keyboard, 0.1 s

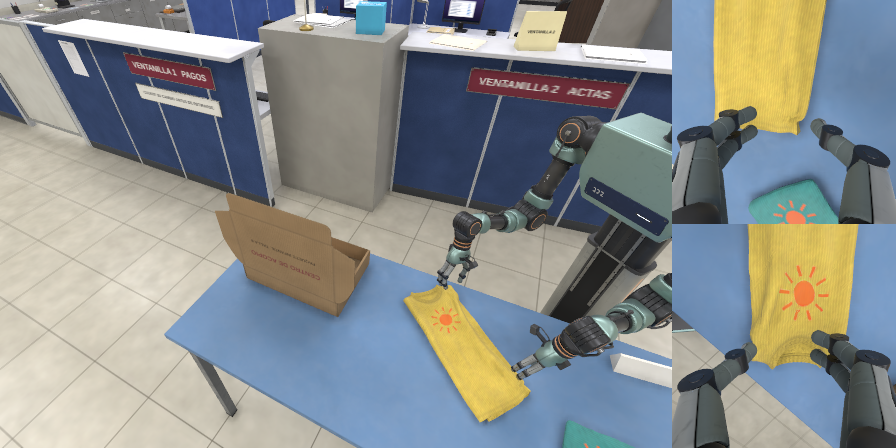R 403 1005 793, -8 96 -26, -90 -18 -40, 60, tips 0 -39 145, 12 38 147, -12 37 147. L 542 1006 472, -25 96 11, 89 18 43, 59, tips 0 39 145, 12 -38 147, -12 -38 147. Base. Camera 1122, -1 67 74, 100 2 0

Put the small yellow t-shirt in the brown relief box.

R> a3 f3 s16 k1 l1 L> a12 f4 w7 i2
